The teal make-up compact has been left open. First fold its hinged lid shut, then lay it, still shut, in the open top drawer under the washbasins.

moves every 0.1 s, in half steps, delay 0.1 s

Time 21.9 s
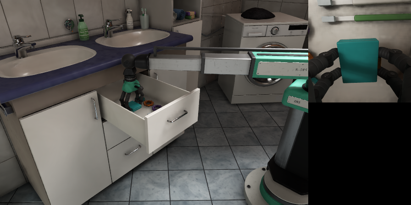C531 R469663518500600500429500430055t518463646i518534646m482535646r482464646e493601514

R500538500e500538500
R500526500e500526500
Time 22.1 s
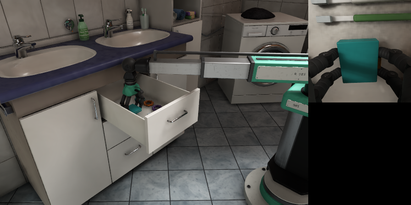C531 R469669518500600500429500430055t518463646i518534646m482535646r482464646e493608514

R500514500e500514500
hold
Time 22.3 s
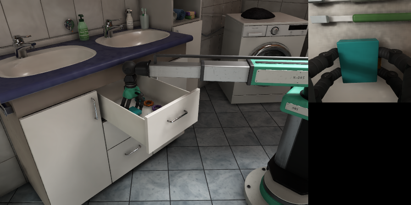C531 R469672518500600500429500430055t518463646i518534646m482535646r482464646e493610514

hold
hold
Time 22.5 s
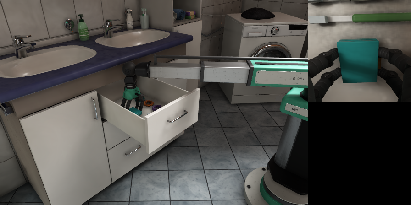C531 R469672518500600500429500430055t518463646i518534646m482535646r482464646e493610514

R500502500
hold
R500504500
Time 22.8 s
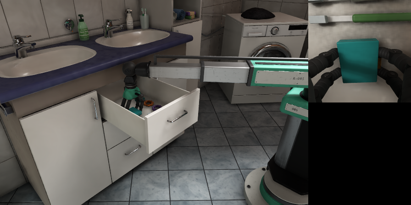C531 R469672518500600500429500430055t518463646i518534646m482535646r482464646e493610514

R500506500
R500508500
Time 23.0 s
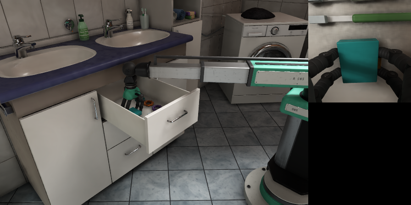C531 R469672518500600500429500430055t518463646i518534646m482535646r482464646e493611514

R500508500
R500508500
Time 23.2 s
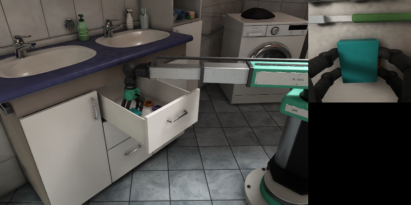C531 R469673518500600500429500430055t518463646i518534646m482535646r482464646e493612514

R500508500
R500500500
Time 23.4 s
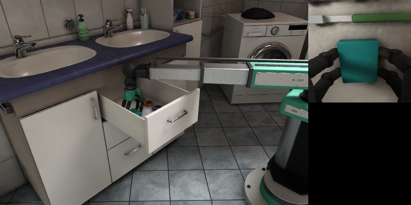C531 R469674518500600500429500430055t518463646i518534646m482535646r482464646e493613514

hold
hold
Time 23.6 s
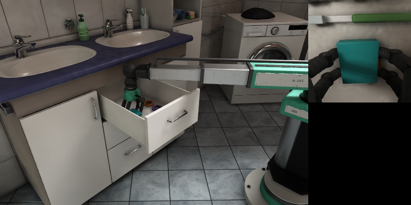C531 R469674518500600500429500430055t518463646i518534646m482535646r482464646e493612514

hold
hold
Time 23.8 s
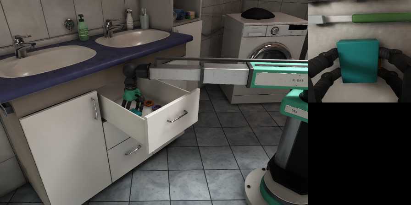C531 R469674518500600500429500430056t518462647i518534646m482535646r482463646e493612514

Rt500507499i500488498m500488498r500512498
Rt500503500i500495500m500495500r500505500
Rt500499500i500501500m500501500r500499500
Rt500498500i500502500m500502500r500498500
Rt500497500i500503500m500503500r500497500
Rt500496500i500504500m500504500r500496500
Rt500491500i500512500m500511500r500491500
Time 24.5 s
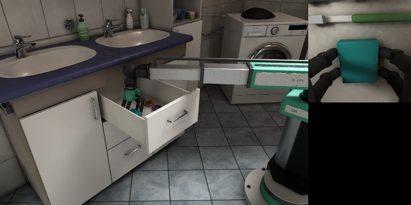C531 R469674518500600500429500430062t518459647i518537646m482538646r482460646e493612514

Rr500491500
Rm500508500
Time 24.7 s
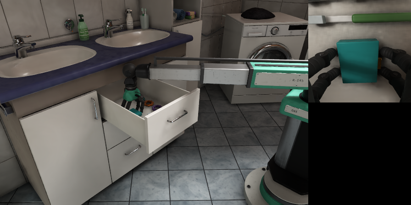C531 R469674518500600500429500430075t518453647i518545647m482545647r482454647e493612514

hold
hold
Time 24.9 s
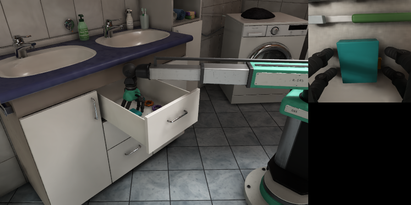C531 R469674518500600500429500430080t518452646i518548646m482548646r482452647e493612514

hold
R500498500
R500490500e500490500
R500478500e500478500
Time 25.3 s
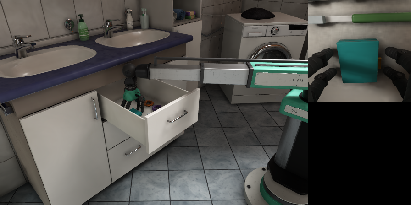C531 R469674518500600500429500430080t518452646i518548646m482548646r482452646e493612514

R500466500e500466500
R500454500e500460500
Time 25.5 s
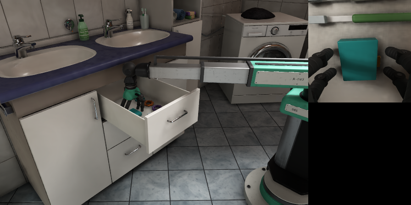C531 R469671518500600500429500430080t518452646i518548646m482548646r482452646e493608514

R500444500e500456500
R500442500e500456500
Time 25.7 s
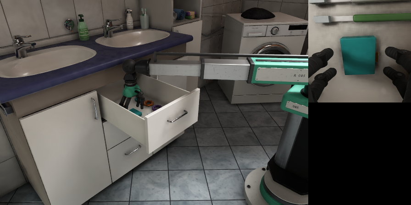C531 R469666518500600500429500430080t518452646i518548646m482548646r482452646e493603514

R500444500e500456500
R500442500e500456500
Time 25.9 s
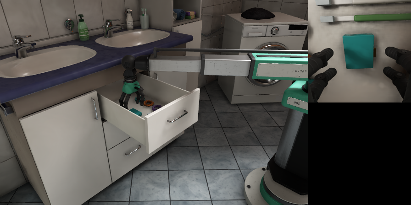C531 R469661518500600500429500430080t518452646i518548646m482548646r482452646e493598514

R500444500e500456500
R500442500e500456500
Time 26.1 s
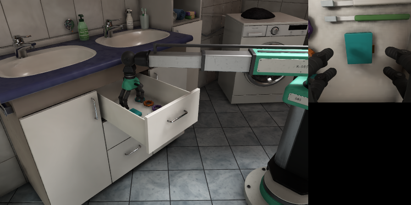C531 R469656518500600500429500430080t518452646i518548646m482548646r482452646e493593514

R500442500e500456500
R500442500e500456500
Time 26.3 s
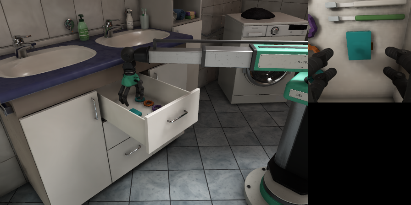C531 R469651518500600500429500430080t518452646i518548646m482548646r482452646e493588514

R500444500e500456500
R500442500e500456500
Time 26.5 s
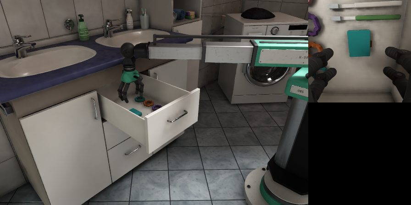C531 R469646518500600500429500430080t518452646i518548646m482548646r482452646e493583514

R500444500e500456500
R500450500e500456500
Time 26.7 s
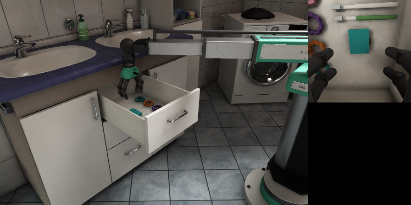C531 R469641518500600500429500430080t518452646i518548646m482548646r482452646e493578514

R500460500e500460500
R500476500e500476500
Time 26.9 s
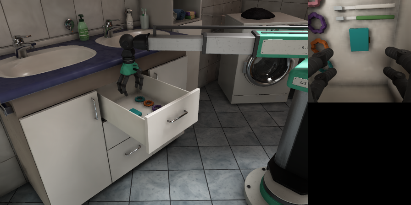C531 R469636518500600500429500430080t518452646i518548646m482548646r482452646e493573514

hold
hold
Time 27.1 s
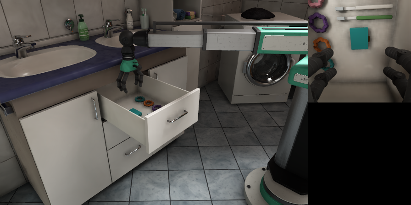C531 R469634518500600500429500430080t518452646i518548646m482548646r482452646e493572514

hold
hold
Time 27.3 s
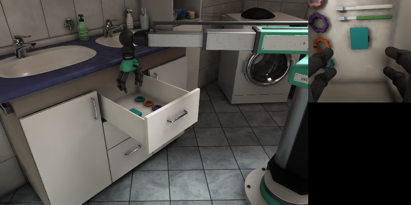C531 R469634518500600500429500430080t518452646i518548646m482548646r482452646e493573514

hold
hold
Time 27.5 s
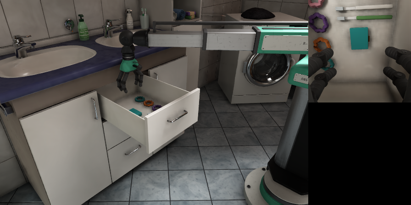C531 R469634518500600500429500430080t518452646i518548646m482548646r482452646e493573514

hold
hold
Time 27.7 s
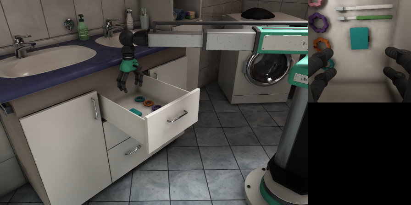C531 R469634518500600500429500430080t518452646i518548646m482548646r482452646e493573514

hold
hold
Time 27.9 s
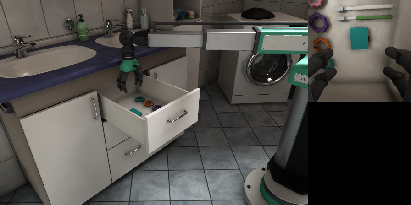C531 R469634518500600500429500430080t518452646i518548646m482548646r482452646e493573514

done
